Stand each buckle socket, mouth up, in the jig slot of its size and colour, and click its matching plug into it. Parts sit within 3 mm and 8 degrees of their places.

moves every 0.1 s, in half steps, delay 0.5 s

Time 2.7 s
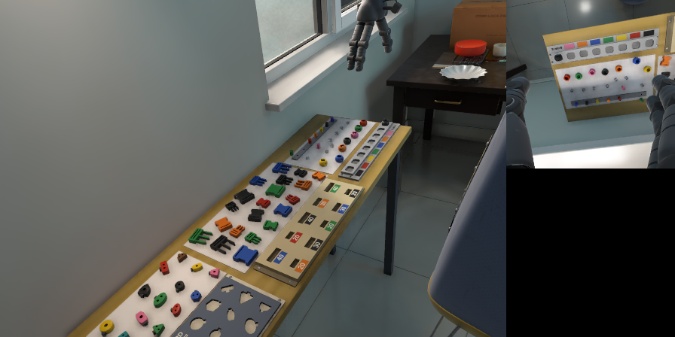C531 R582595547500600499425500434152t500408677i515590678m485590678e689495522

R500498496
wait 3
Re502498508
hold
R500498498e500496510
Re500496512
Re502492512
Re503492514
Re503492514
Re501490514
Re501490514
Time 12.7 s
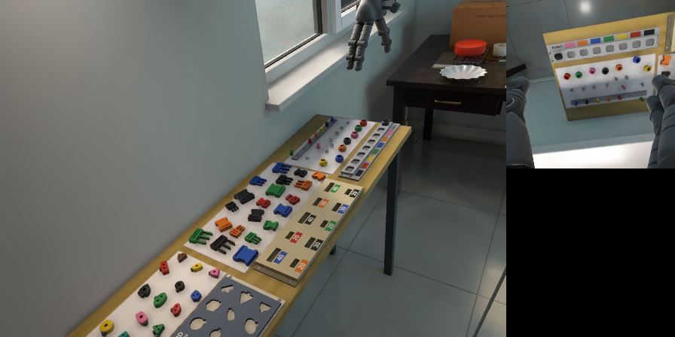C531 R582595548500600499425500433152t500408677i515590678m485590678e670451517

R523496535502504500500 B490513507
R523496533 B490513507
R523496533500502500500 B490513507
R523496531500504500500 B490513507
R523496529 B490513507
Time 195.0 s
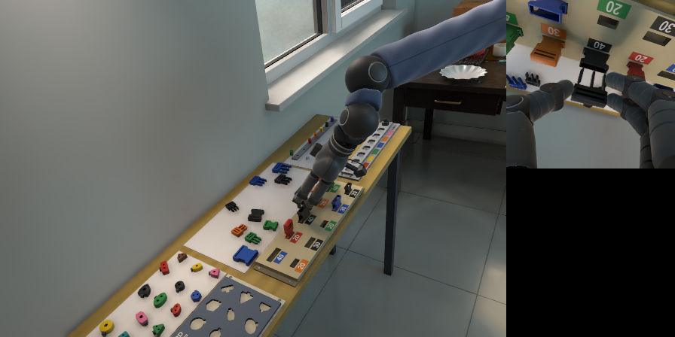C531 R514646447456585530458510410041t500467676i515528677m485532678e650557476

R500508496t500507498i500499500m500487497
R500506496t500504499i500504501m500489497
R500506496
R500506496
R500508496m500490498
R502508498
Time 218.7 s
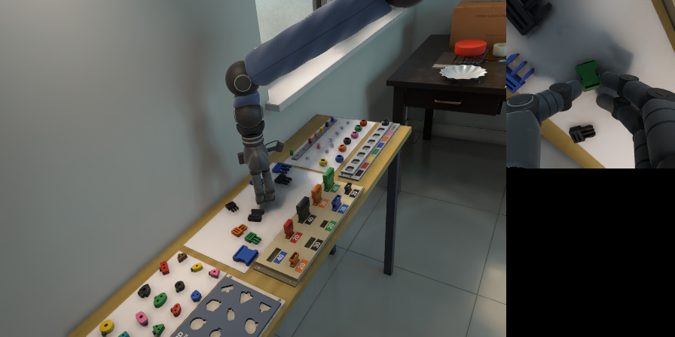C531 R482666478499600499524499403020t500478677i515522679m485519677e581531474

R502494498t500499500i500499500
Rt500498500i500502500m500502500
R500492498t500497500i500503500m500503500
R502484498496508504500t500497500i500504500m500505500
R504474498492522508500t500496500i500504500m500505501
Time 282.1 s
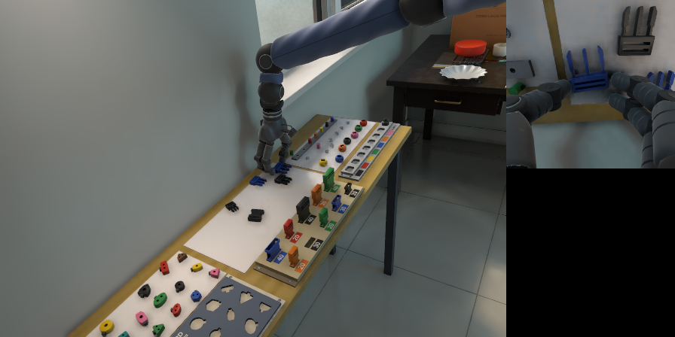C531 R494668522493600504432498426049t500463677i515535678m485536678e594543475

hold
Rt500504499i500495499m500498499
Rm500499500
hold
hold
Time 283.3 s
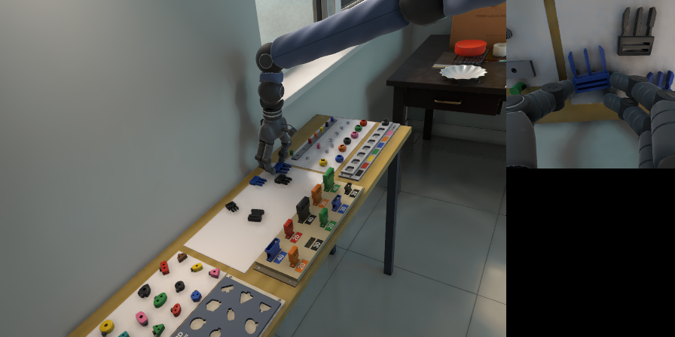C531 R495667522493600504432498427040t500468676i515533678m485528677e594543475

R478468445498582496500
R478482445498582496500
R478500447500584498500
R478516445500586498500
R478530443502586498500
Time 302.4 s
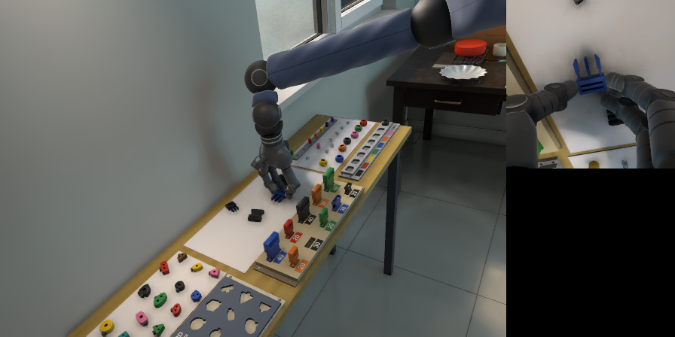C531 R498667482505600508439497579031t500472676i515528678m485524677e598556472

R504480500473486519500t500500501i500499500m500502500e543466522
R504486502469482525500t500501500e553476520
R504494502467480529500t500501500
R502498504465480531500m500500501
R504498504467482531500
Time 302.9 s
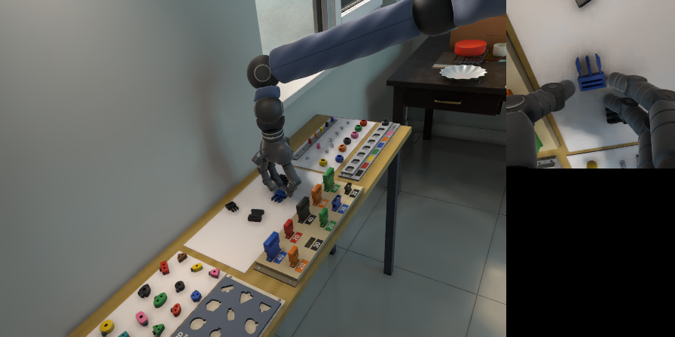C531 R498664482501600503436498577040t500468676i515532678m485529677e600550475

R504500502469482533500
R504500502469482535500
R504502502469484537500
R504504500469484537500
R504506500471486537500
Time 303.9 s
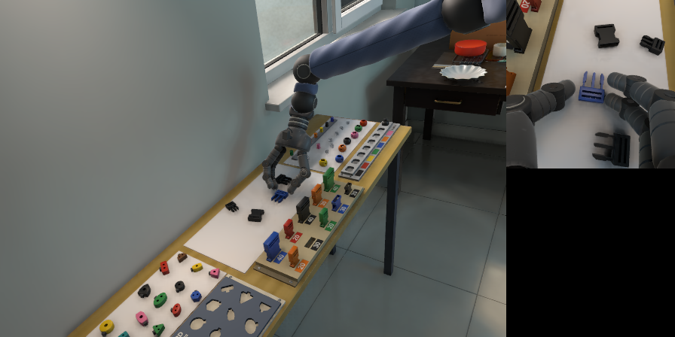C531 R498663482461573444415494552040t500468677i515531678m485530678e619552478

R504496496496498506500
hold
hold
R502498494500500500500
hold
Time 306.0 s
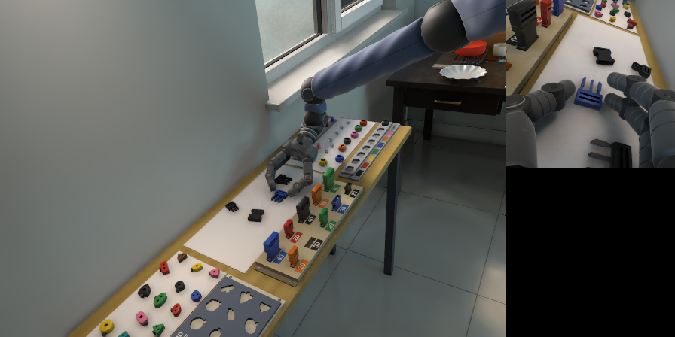C531 R498666483448545427415479548040t500468677i515531678m485530678e606559472

Rt500505500i500495500m500494500
Rt500499500i500495500m500499499
Rt500501500i500499500m500498499
Rt500504499i500499500m500496499
Ri500500499
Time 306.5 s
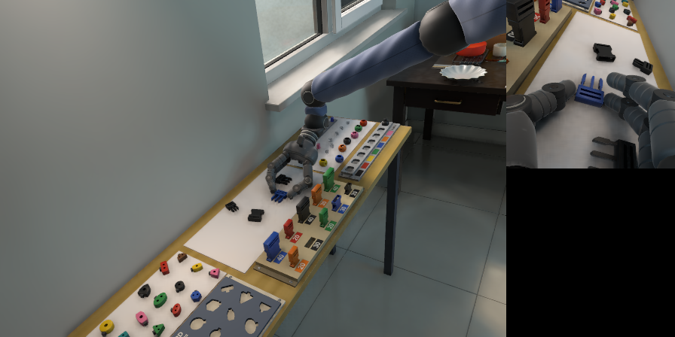C531 R498668483448545428415479548036t500470676i515529678m485528678e604561471

Rm500495499
Ri500499500
hold
hold
R502488492
R504476492504500500500
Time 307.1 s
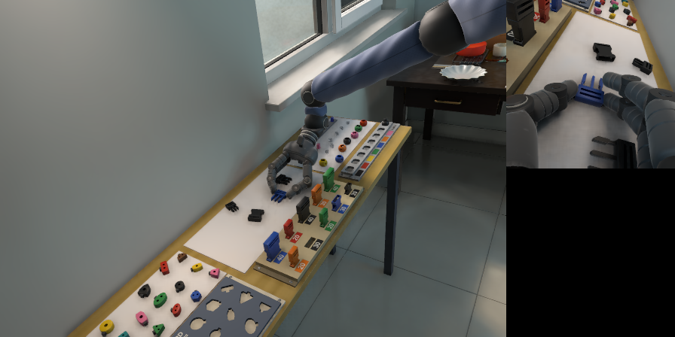C531 R498668483448545428415479548031t500472676i515524677m485527678e604561471

R512458488512496504500i500501500e561482518
R521440481522492509500
R527432477535490515500e621480521
R533436471545486516500e623488511
R537434469553482518500e620492501
R541430466561476518500e614482500
R547436464565472518500
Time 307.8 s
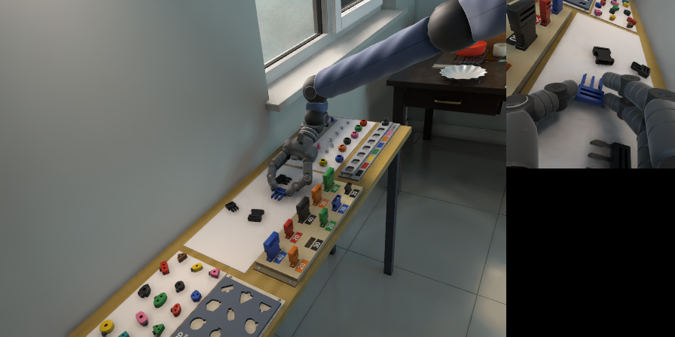C531 R499664482448548429415476546031t500472676i515523678m485527678e613559474

R549452460567468515500
R548470458566466511500i500499500m500495499
R546486458564464508500
R546494458564462504500
R546500458564460500500
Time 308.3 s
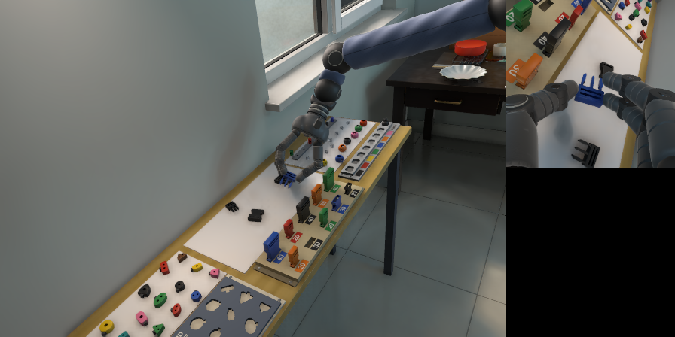C531 R508647476449567447416449516031t500472676i515524678m485527678e648554477

R546504458562460496500
R548512456562458492500
R546516458562460490500i500501500
R545518462558462486500
R537516467550468486500
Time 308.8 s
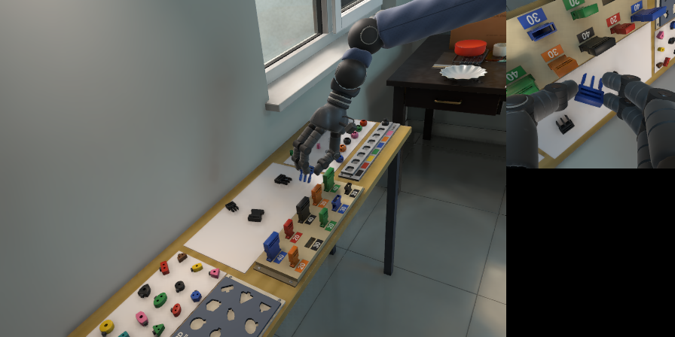C531 R521641466453586480427449455031t500472676i515523678m485527678e667541479

R525510475536478489500
R515508483522488491500e488508500
R506510492510494496500
R500510498
R502508498
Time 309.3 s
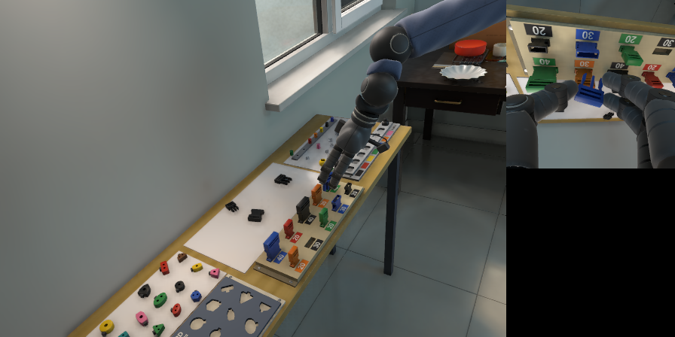C531 R534644457460591514451493413031t500472676i515524678m485527678e670541478

R502504496
hold
hold
R500496498
hold
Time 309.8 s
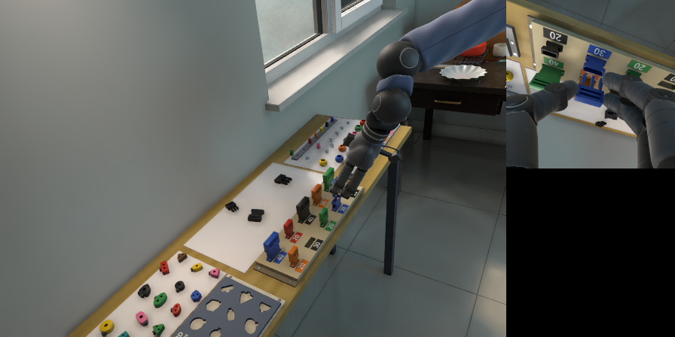C531 R538648454463589527462512408031t500472676i515524678m485527678e668543478

hold
R498496500
hold
R500498500
R500498498
hold
Rt500504499i500499500
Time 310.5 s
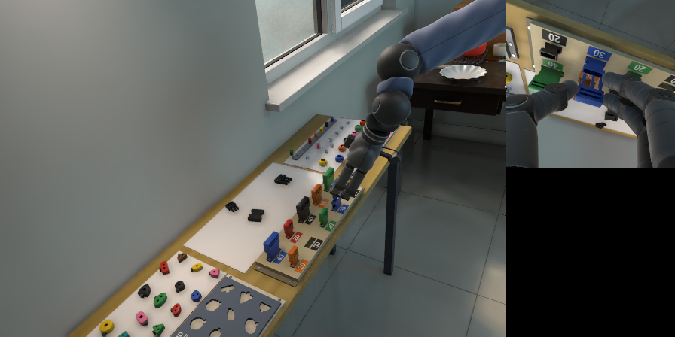C531 R538649454463589527462512408031t500472676i515524678m485527678e668544477

R502502498500500498500t500506498i500498499m500493498
R502506498i500497499
R500506498
R500506496m500492498
R500506496
R500508496
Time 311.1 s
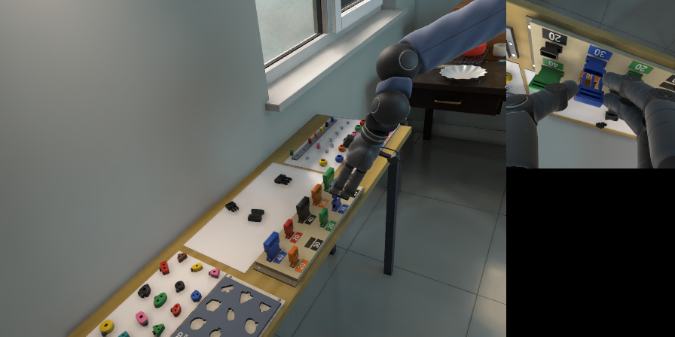C531 R538649454463589527462512408031t500472676i515524678m485527679e668544478

R502508498
R502508496
R500508496
R500508496
R500506498
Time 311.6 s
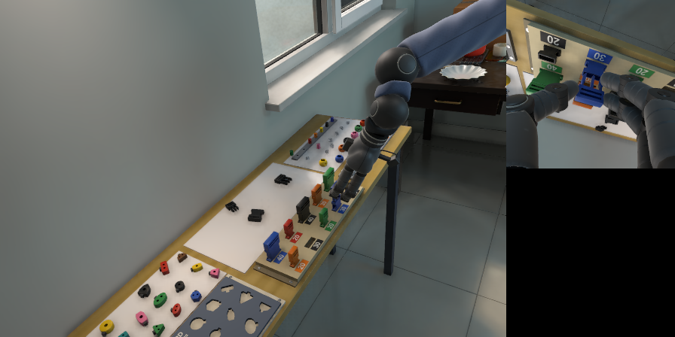C531 R538651454464589526462512408029t500473676i515522677m485527678e667545477

R500506498
R500508498
R500508498
R500508498
R500508496
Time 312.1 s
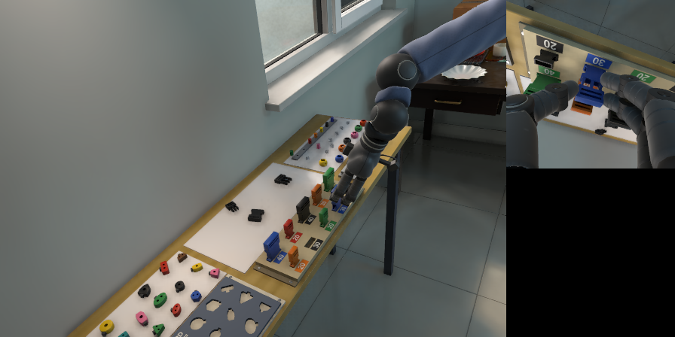C531 R538654454464589526462512408029t500473676i515522677m485527678e667546477

R500508496
R500496498t500507499i500499500m500491498
Rt500508498i500498499
R500496498
Rm500489497
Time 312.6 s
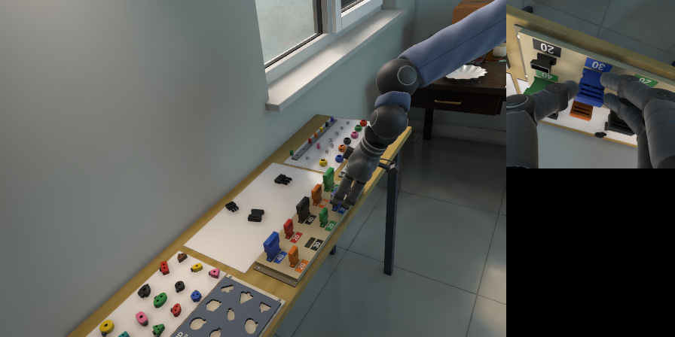C531 R538657454464589526462512408029t500473676i515522677m485527678e667548476

Ri500499500
hold
Rt500505499i500501501m500491498
R500500498
R500502498
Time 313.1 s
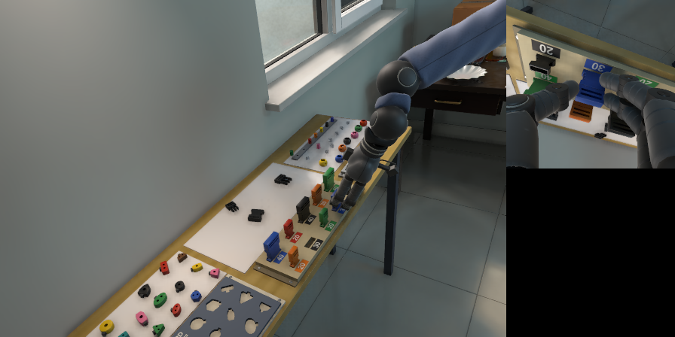C531 R538658454464589526462512408027t500474676i515520676m485527679e667548476

R500502496t500506498
Rt500508497i500499499m500490497
Rt500509497i500497499m500489497
Rt500510497i500497499m500488497
Rt500509497m500490497
Rt500503499i500501500m500496499
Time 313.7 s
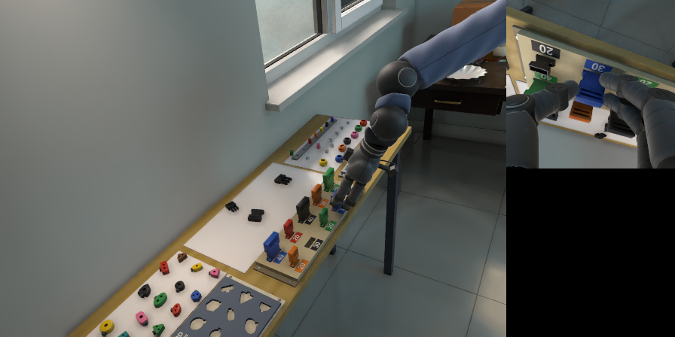C531 R538658454464589526462512408028t500473676i515520677m485527679e667548476

R500498498t500499500i500502500m500501500
Rt500498500i500504500m500502500
R500496498t500497500i500505500m500503500
R500486496t500497500m500503500
R500474498498502500500
R490464500490506500500i500505501m500501500
R478456505480510501500i500506502m500499500
R460452510466516503500
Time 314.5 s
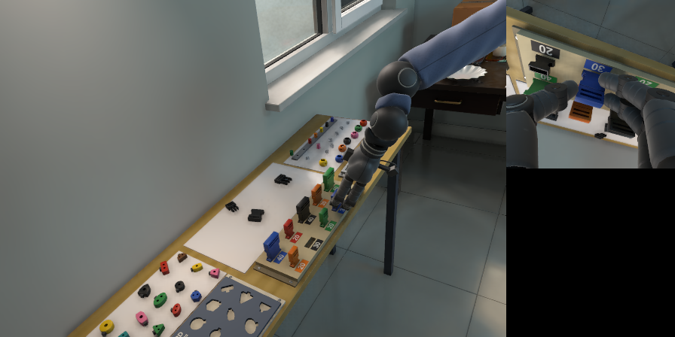C531 R538658454464589526462512408030t500472676i515520676m485529679e667548476

R446456512454522504500t500499501i500503501
R440470514446528500500
R439486516444528498500i500501500
R437494516444528496500
R437498514444528494500
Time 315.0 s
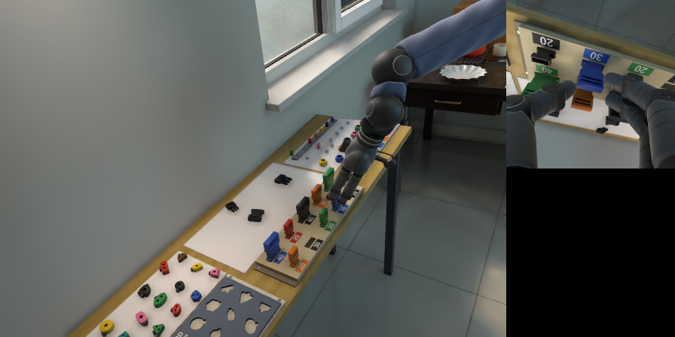C531 R536651455464591521458505409037t500469676i515527677m485531679e666545477

R436502512446528492500
R438510512446528488500
R438518512445526484500e400536492
R438528512445524482500e387536486
R438532510449522482500e373520489
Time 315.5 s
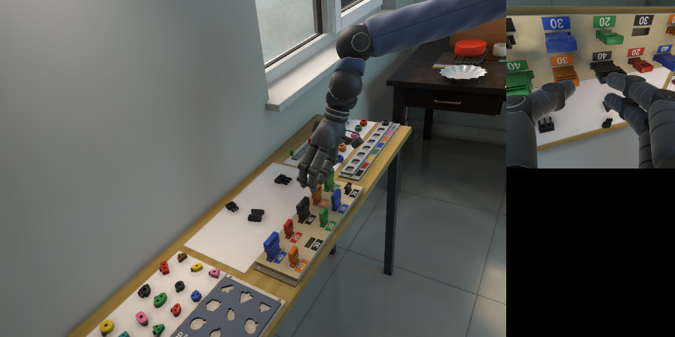C531 R520646458465593485438465430039t500468677i515530678m485530679e656547479

R442534508451520480500e361500489
R450526508459516482500e361488487
R460522506467512483500e367486479
R468518505471510485500e363486471
R470518501473508485500e348486456
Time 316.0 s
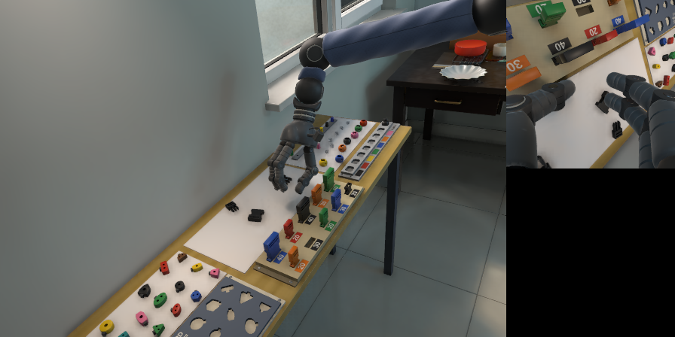C531 R502650461468579447419449472039t500468677i515530678m485530679e632556477

R476516497479506487500e352490450
R480508499486504491500e366490445
R484508499488504492500e380494443
R484504499490504492500e394500440
R484502499490504492500e418508445
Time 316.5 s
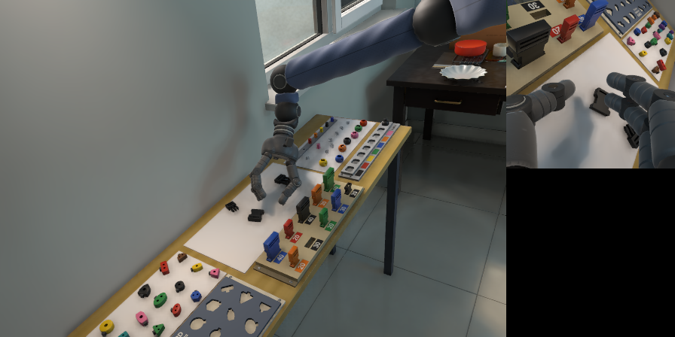C531 R490658463471559425409459502039t500468677i515530678m485530679e598555472

R486502499490504492500e446516456
R488506496488502492500
R488508496486502491500
R490506496488502492500
R496504492494502496500e493530478
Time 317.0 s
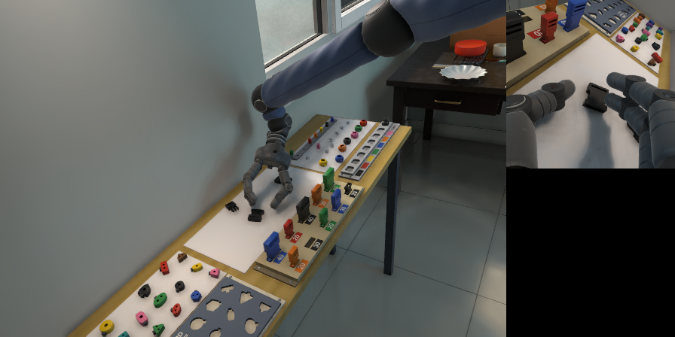C531 R484662465472549417406469513039t500468677i515530678m485530679e566553459

R502502492498502498500e502518492
hold
hold
R506504494500500502500
R506514492e506522492
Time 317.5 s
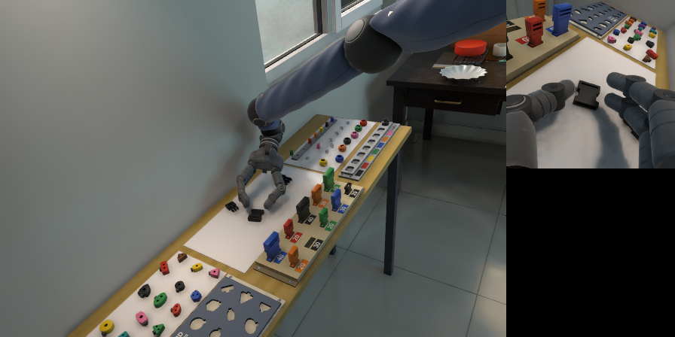C531 R479663466474541413404478518039t500468677i515530678m485530679e557558449

R506514492e508520494
R504510494e506518492
R504506496e504516492
R504502494e504514496
Re502514494
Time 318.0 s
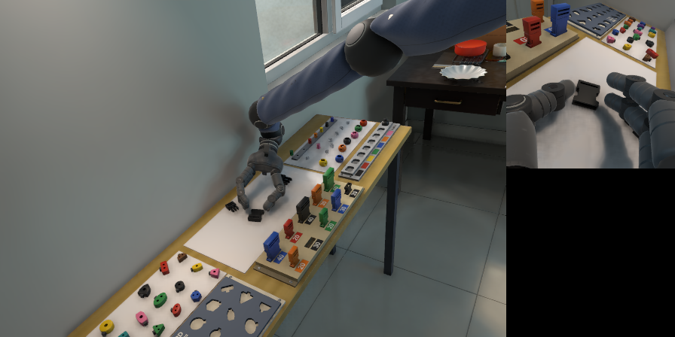C531 R479664466474540412404479519039t500468677i515530678m485530679e557559449

R502500494
hold
Rt500505499i500496500m500495499
Rt500506500i500495500m500494500
Rm500494500
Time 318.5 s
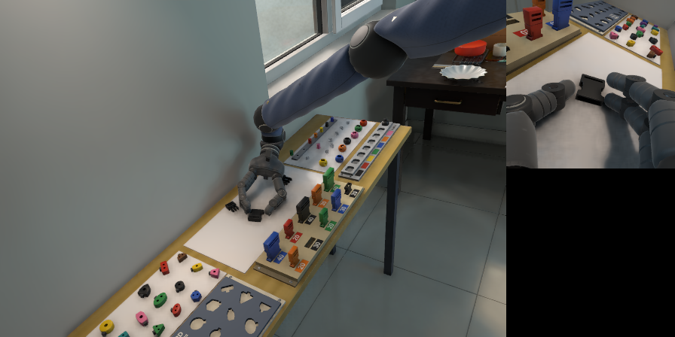C531 R479668465474540412404479519039t500469677i515530678m485530679e560560450

Rt500499500i500495500m500499500
Rt500502499i500499500m500498499
Rt500504498i500499499m500496498
Rm500496499
Rt500504499
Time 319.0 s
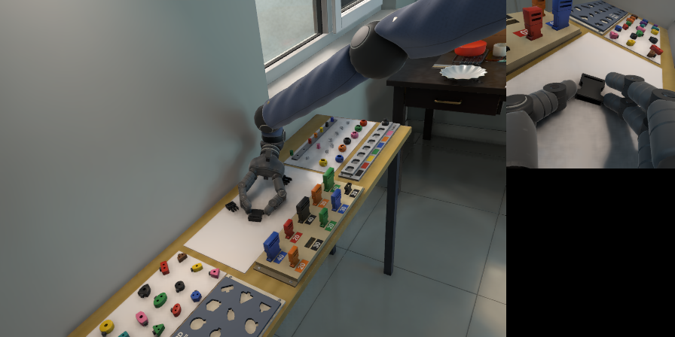C531 R479668465474540412404479519033t500472677i515527678m485528678e560561450

R504498494
hold
hold
R502496494
R502492494
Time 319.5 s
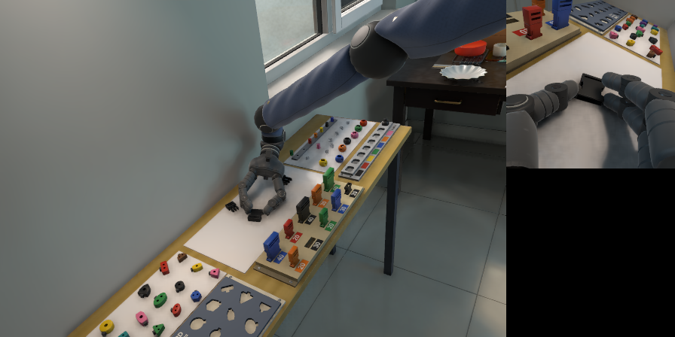C531 R479668465474540412404478519030t500473676i515524677m485528678e560561450

R504486494
R504476492502500502500t500502500m500495499
R508456488510500506500
R515440481518498509500
R521440475520494511500
R523452473522492511500
R523460473522492511500
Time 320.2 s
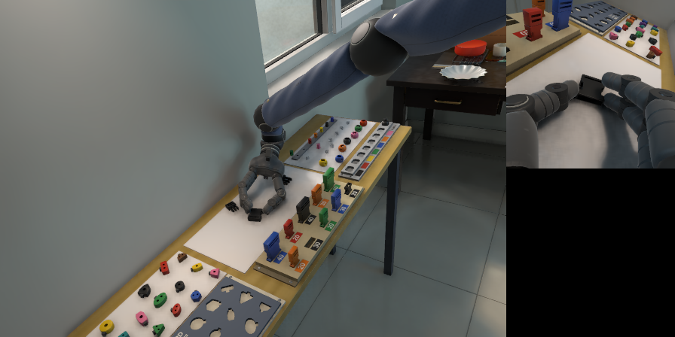C531 R479667465474540412404478519030t500473676i515523677m485528679e560559451

R521460473523492513500t500504499
R521456467527492515500e601496534
R525448465533490517500e609504526
R531442463539488519500e607508520
R534448459545484520500t500503499e599504514
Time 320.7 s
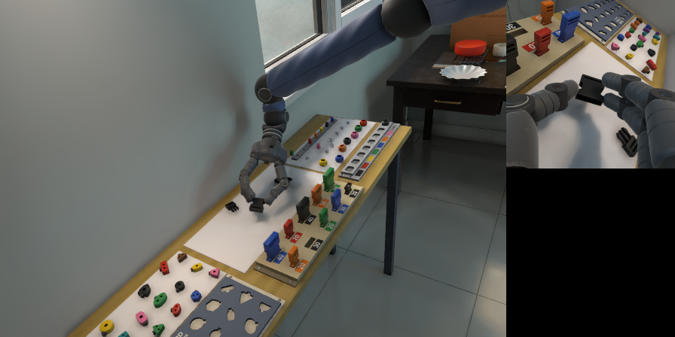C531 R483655461472552419406466510030t500473677i515524677m485528678e582547469

R536458453551480520500
R538474451551476520500
R538488449551474518500
R538502449553474514500
R538508449554472512500
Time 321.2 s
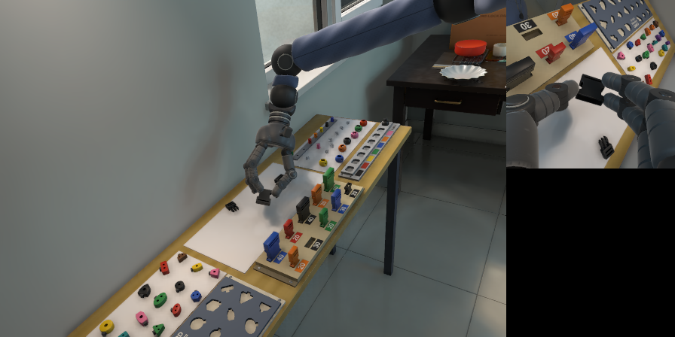C531 R489642453470570436413452488030t500473677i515524677m485528679e614546479

R540520446554472510500
R538530447554472506500
R538538447554470502500
R538540449554470500500e466518493
R536540451552472498500
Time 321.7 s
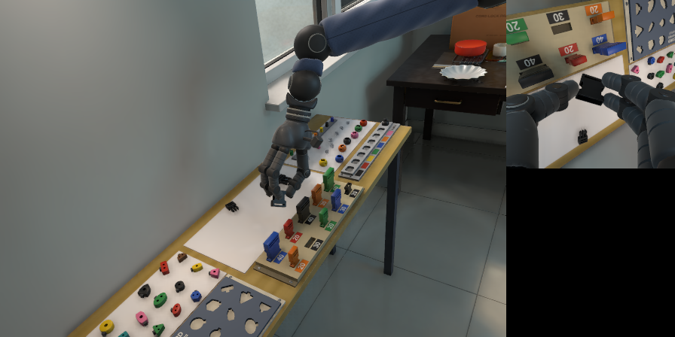C531 R500639441468589468429455446030t500473677i515524677m485528679e632541482

R534536455548476496500
R525526463538482495500
R515516475524490495500
R508512490512496498500
R504512496
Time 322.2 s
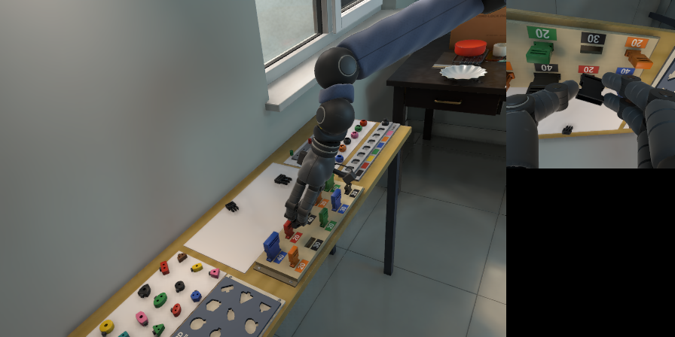C531 R511649428467594506451488414030t500473677i515524677m485528679e630543482

R502510498
R500506498
R500502496
hold
hold
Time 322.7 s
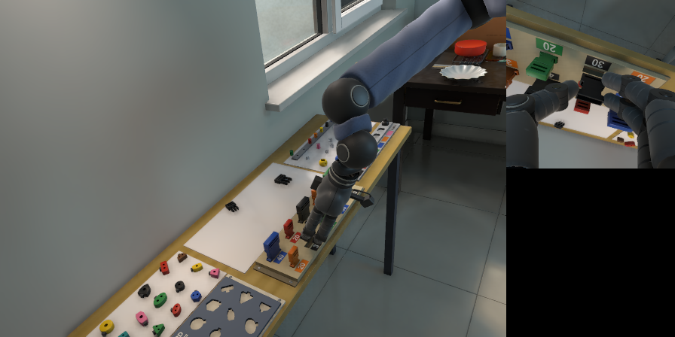C531 R516655422467591525462511408030t500473677i515524677m485528679e619550478

hold
R500498498
R500504500500498502500
R500506500
R500506498
R500506498
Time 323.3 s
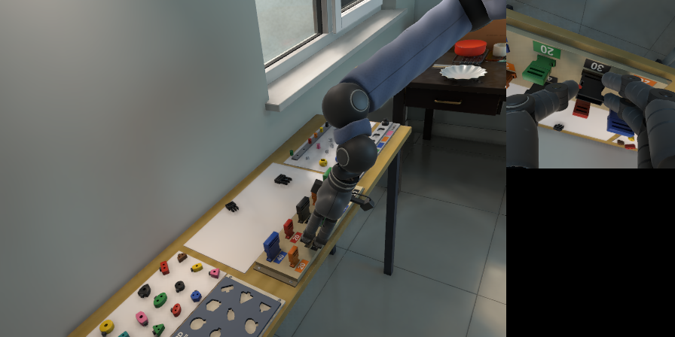C531 R515657422467591525462511408030t500473677i515524677m485528679e619551478

R500506496
R502506496
R502508498
R502508498
R500508498
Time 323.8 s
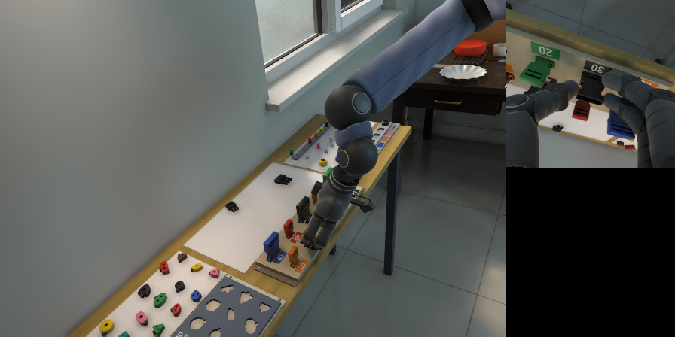C531 R515659423466591524462511408030t500473677i515524677m485528679e620552478

hold
hold
hold
Rt500501499m500497499
R500494496t500501500m500499500
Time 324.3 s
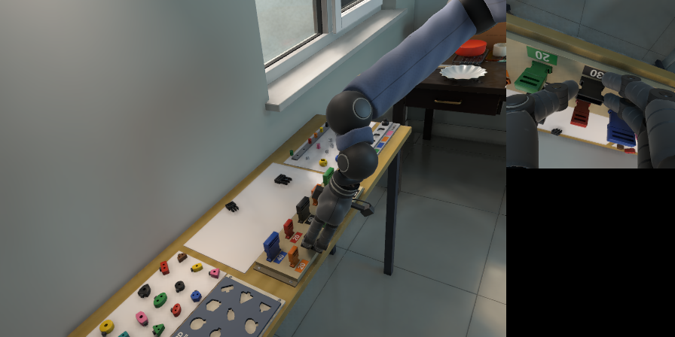C531 R515661423466591524462511408030t500473677i515524677m485528679e621553477

Rt500499500i500502500m500501500
R500492498t500497500i500503500m500503500
R500486498t500497500i500504500m500503500
R500474502
R497460518498504498500t500498500i500503501
R492448540494508496500t500499500m500500499
